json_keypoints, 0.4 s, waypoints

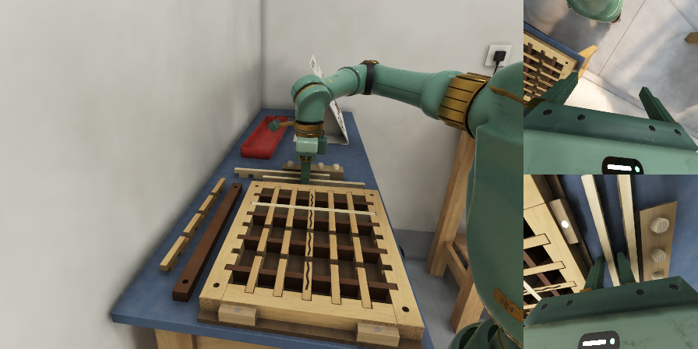R 411 -368 12, 0 0 -100, -34 -94 0, 24. L 356 206 221, 0 0 -100, 0 100 0, 110. Base. Camera 644 323 361, -16 -89 -42, -98 17 0
{"right": {"points": [411.5, -368.7, 132.0, 419.0, -347.8, 12.0, 404.0, -389.2, 11.9]}, "left": {"points": [356.3, 206.5, 341.0, 356.0, 271.4, 220.9, 356.2, 141.4, 221.0]}, "base": [0.0, 0.0, 0.000]}

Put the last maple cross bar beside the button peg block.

{"right": {"points": [423.7, -335.0, 170.9, 431.2, -314.0, 50.9, 416.2, -355.5, 50.8]}, "left": {"points": [356.3, 206.6, 340.9, 356.1, 271.4, 220.8, 356.3, 141.4, 221.0]}, "base": [0.2, 0.1, 0.000]}
